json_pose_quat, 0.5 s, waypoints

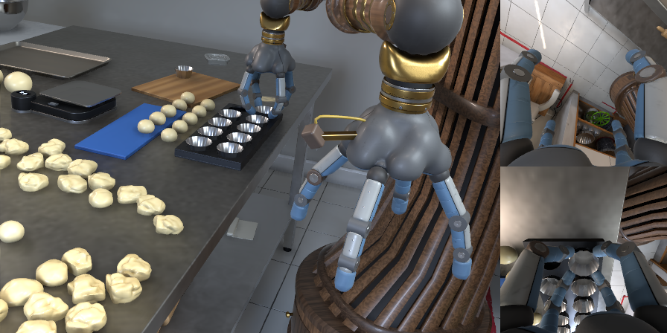R 426 -152 41, 0 0 -100, -21 98 0, 55, tips 0 -37 178, 38 0 178, 0 38 178, -39 -1 179. L 533 677 165, 0 0 -100, 71 -71 0, 195, tips 0 110 179, 110 0 179, 0 -110 179, -110 0 179. Base. Camera 887 1231 543, -27 -86 -42, -96 26 9
{"right": {"position": [0.426, -0.152, 0.041], "rotation": [0.001, 0.107, -0.994, 0.000], "gripper": 0.055, "thumb": [0.000, -0.037, 0.178], "index": [0.038, 0.000, 0.178], "middle": [0.000, 0.038, 0.178], "ring": [-0.039, -0.001, 0.179]}, "left": {"position": [0.533, 0.677, 0.165], "rotation": [0.001, -0.924, -0.383, 0.002], "gripper": 0.195, "thumb": [0.000, 0.110, 0.179], "index": [0.110, 0.000, 0.179], "middle": [0.000, -0.110, 0.179], "ring": [-0.110, 0.000, 0.179]}, "base": [0.000, 0.000, 0.000]}

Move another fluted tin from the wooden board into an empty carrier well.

{"right": {"position": [0.426, -0.154, 0.041], "rotation": [0.001, 0.107, -0.994, -0.001], "gripper": 0.059, "thumb": [0.000, -0.040, 0.178], "index": [0.040, 0.000, 0.179], "middle": [0.000, 0.040, 0.178], "ring": [-0.041, -0.001, 0.179]}}
